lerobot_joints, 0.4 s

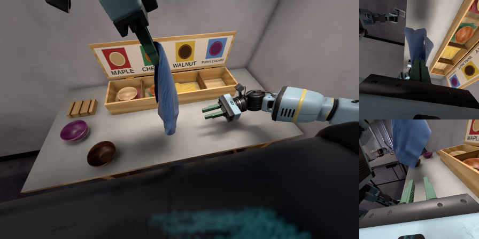R joints 86 65 -95 100 -8 51 -113, 429 -187 146, 0 99 -17, 100 0 0, 25. L joints 136 19 -85 92 120 -86 -13, 425 -13 405, 0 -29 -96, 100 -1 0, 2. Torso joints 463. Base. Head -12 55. Camera 148 -14 549, 56 -11 -82, -20 -98 0
{"right_j1.pos": 86.1, "right_j2.pos": 65.4, "right_j3.pos": -95.5, "right_j4.pos": 100.2, "right_j5.pos": -8.2, "right_j6.pos": 51.1, "right_j7.pos": -113.0, "right_grip.pos": 23, "left_j1.pos": 135.6, "left_j2.pos": 18.9, "left_j3.pos": -84.8, "left_j4.pos": 92.1, "left_j5.pos": 119.8, "left_j6.pos": -85.6, "left_j7.pos": -13.0, "left_grip.pos": 2, "t1.pos": 462.8, "forward.pos": 0.0, "left.pos": 0.0, "turn_left.pos": 0.0, "pan.pos": -11.5, "tilt.pos": 55.4}

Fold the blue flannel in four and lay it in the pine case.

{"right_j1.pos": 86.3, "right_j2.pos": 65.4, "right_j3.pos": -95.4, "right_j4.pos": 100.5, "right_j5.pos": -8.3, "right_j6.pos": 50.9, "right_j7.pos": -112.7, "right_grip.pos": 23, "left_j1.pos": 136.0, "left_j2.pos": 19.3, "left_j3.pos": -85.4, "left_j4.pos": 92.9, "left_j5.pos": 118.8, "left_j6.pos": -84.6, "left_j7.pos": -9.5, "left_grip.pos": 0, "t1.pos": 462.8, "forward.pos": 0.1, "left.pos": 0.0, "turn_left.pos": 0.0, "pan.pos": -11.5, "tilt.pos": 55.4}
